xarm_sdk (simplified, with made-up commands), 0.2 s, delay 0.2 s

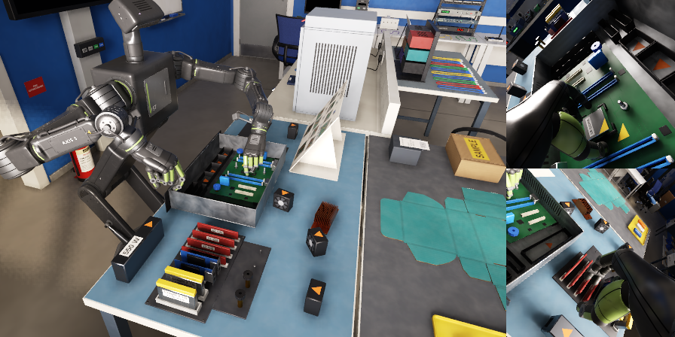R 350 -401 190, 1 0 -100, 97 26 1, 36, tips 15 21 124, 24 72 125, 6 72 125, -10 40 66, -22 39 60. L 474 -15 31, 1 -1 -100, -2 100 -1, 40, tips 15 -8 125, 15 -83 125, 6 -44 74, -10 -40 66, -21 -39 59. Base. Camera 787 -1040 745, -23 80 -56, 95 30 3
right.set_servo_cartesian([349.6, -401.0, 189.8, 179.5, 0.2, 104.9])
right.set_gripper_position(317)
right.move_thumb(15.1, 21.3, 124.1)
right.move_index(23.9, 72.4, 125.0)
right.move_middle(6.3, 71.8, 125.1)
right.move_ring(-9.7, 40.1, 66.0)
right.move_little(-21.5, 38.8, 59.8)
left.set_servo_cartesian([473.5, -15.3, 30.9, -179.3, 0.8, -178.8])
left.set_gripper_position(356)
left.move_thumb(15.1, -8.0, 124.8)
left.move_index(15.1, -82.8, 125.0)
left.move_middle(6.4, -43.6, 73.9)
left.move_ring(-9.9, -40.2, 65.8)
left.move_little(-21.3, -39.3, 59.3)
base.move(0.0, 0.0, 0.0)

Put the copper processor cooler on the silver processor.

right.set_servo_cartesian([349.9, -400.9, 189.7, 179.5, 0.2, 104.9])
right.set_gripper_position(315)
right.move_thumb(15.5, 20.8, 123.8)
right.move_index(23.9, 72.2, 125.0)
right.move_middle(6.4, 72.3, 125.0)
right.move_ring(-9.7, 40.1, 66.1)
right.move_little(-20.6, 39.1, 59.3)
left.set_servo_cartesian([472.4, -11.3, 51.8, -179.3, 0.7, -178.3])
left.set_gripper_position(332)
left.move_thumb(15.1, -11.0, 123.9)
left.move_index(15.1, -82.6, 125.0)
left.move_middle(6.4, -43.1, 73.5)
left.move_ring(-9.9, -40.1, 65.7)
left.move_little(-21.1, -39.4, 59.3)
base.move(0.1, 0.1, 0.0)
